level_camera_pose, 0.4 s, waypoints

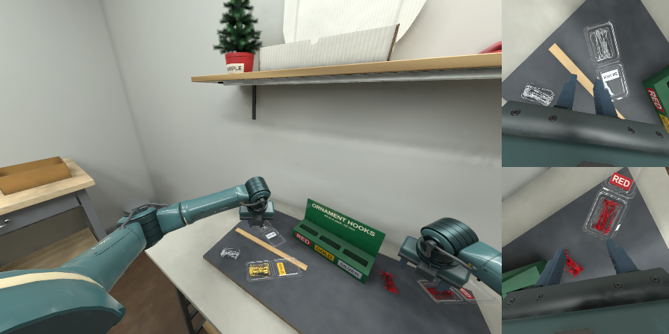R 473 466 301, 32 92 21, 60 -2 -80, 66. L 19 447 480, 0 93 37, 100 0 0, 28. Base. Camera 548, 0 41 91, 100 0 0
R618616325532592521560498420066 L505612370500593537600500500028 B500500500

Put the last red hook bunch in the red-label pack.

R607620326517593533591499458066 L495613347522593530582500442028
